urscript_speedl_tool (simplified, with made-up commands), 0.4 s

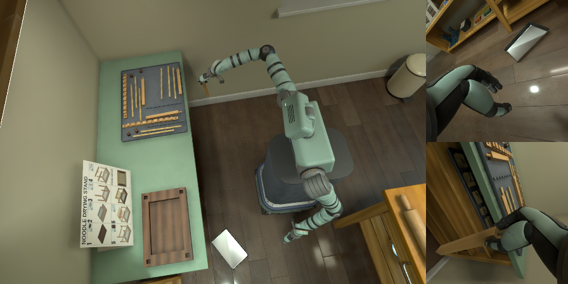R -154 1451 1094, -11 94 33, -96 -2 -27, 11, tips 15 29 105, 19 55 108, 3 49 104. L 374 1934 166, 15 98 13, 74 -20 64, 32, tips 13 -17 104, 18 -60 105, 3 -63 105. Base. Camera 2300, -6 91 41, 100 6 0

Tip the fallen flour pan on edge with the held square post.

right: speedl(in_tool([0.192, -0.019, 0.104, -0.11, 0.02, -0.33]), a=5)
right: rq_move(255)
right: set_thumb([0.000, 0.000, 0.000])
right: set_index([0.000, 0.000, 0.000])
right: set_middle([0.000, 0.000, 0.000])
left: speedl(in_tool([0.000, 0.000, 0.000, 0.00, 0.00, 0.00]), a=5)
left: rq_move(155)
left: set_thumb([0.000, 0.000, 0.000])
left: set_index([0.000, 0.000, 0.000])
left: set_middle([0.000, 0.000, 0.000])
set_base([0.000, 0.000, 0.000])
